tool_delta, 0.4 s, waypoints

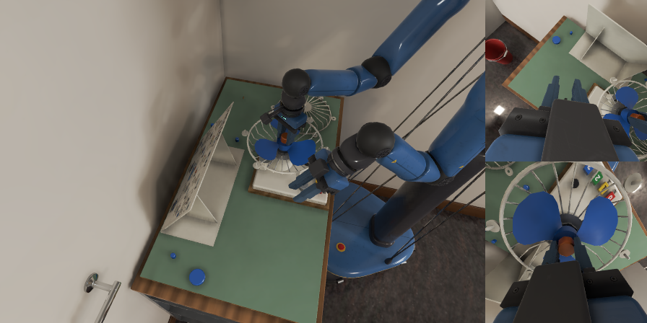R 142 752 616, 0 100 0, 64 0 -77, 31. L 140 660 361, -63 77 -14, -21 0 98, 28. Base. Camera 1806, 0 82 57, 100 0 0

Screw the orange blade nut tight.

R501500500500500501515 L500500499 B500500500
